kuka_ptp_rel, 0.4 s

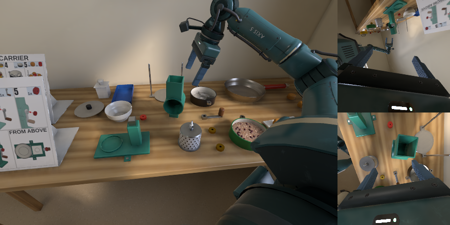R joints 84 77 -59 96 -84 97 -42, 457 -417 238, 28 17 -95, 87 -47 17, 95. L joints 4 52 37 116 -50 89 -64, 341 299 294, 27 -94 -23, 90 16 41, 110. Torso joints 407. Base. Head -36 39. Camera 98 -50 466, 63 -46 -63, -59 -81 0

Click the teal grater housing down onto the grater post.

R: PTP_REL {A1 -3.09, A2 -1.43, A3 0.53, A4 -8.31, A5 4.15, A6 -7.47, A7 6.39}
